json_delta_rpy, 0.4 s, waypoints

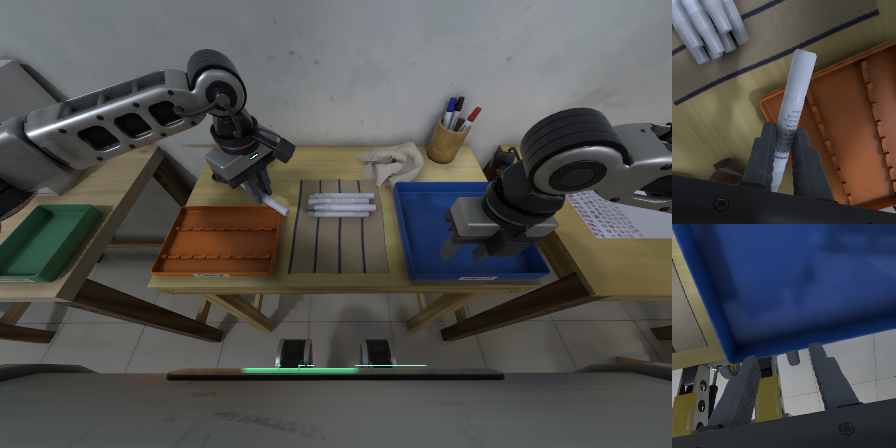R 283 -217 95, 0 0 -100, -1 -100 0, 45. L 420 152 94, 0 0 -100, -80 60 0, 16. Base. Head 0 56. Camera 111 0 441, 56 0 -83, 0 -100 0

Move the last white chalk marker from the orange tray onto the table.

{"right": {"position": {"x": 0.1, "y": 0.1, "z": 0.0}, "rotation": {"roll": 0.1, "pitch": 0.0, "yaw": 0.0}}, "left": {"position": {"x": 23.1, "y": -105.7, "z": -13.0}, "rotation": {"roll": -0.4, "pitch": 0.1, "yaw": 26.1}, "grip": 0.11}, "head": {"pan": -0.1, "tilt": -0.1}}
